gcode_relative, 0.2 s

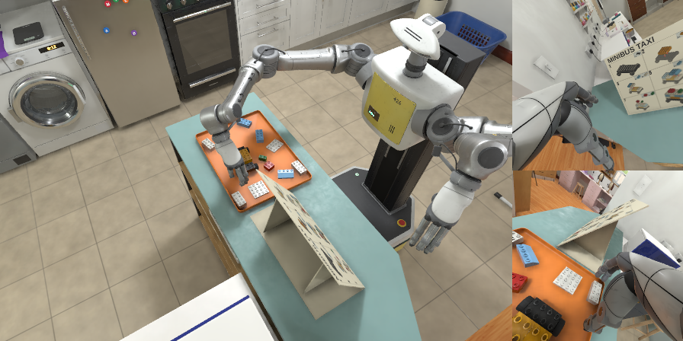R 731 -81 104, -1 0 -100, 0 100 0, 82, tips 11 2 134, 26 100 135, 6 100 135, -11 44 71. L 425 461 290, 0 0 -100, -91 -42 0, 104, tips 9 10 133, 25 -112 135, 6 -113 135, -11 -113 131. Base. Camera 977 633 1089, -25 -55 -79, -88 47 -5

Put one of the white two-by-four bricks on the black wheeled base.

T1 G91 G1 X18.2 Y36.2 Z-18.2 A-0.1 B0.1 C2.3 S74.2
T1 M100 (thumb) 0.0 7.7 0.0
T1 M100 (index) 0.0 -3.8 0.0
T1 M100 (middle) 0.0 -1.4 0.0
